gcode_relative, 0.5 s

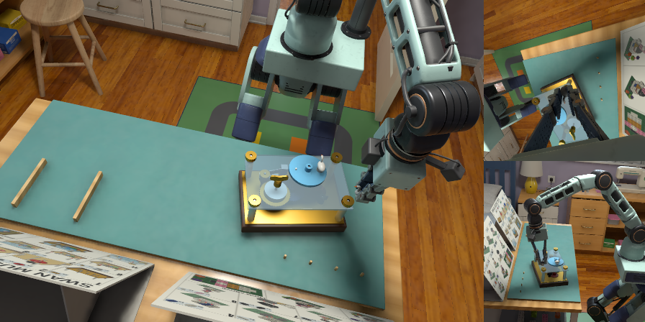R 517 165 178, -21 -1 -98, 98 7 -21, 15. Base. Camera 980 -31 772, -61 -7 -79, -22 97 9

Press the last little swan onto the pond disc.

G91 G1 X-29.6 Y-61.2 Z10.6 A0.0 B-0.4 C-35.9 S0.0
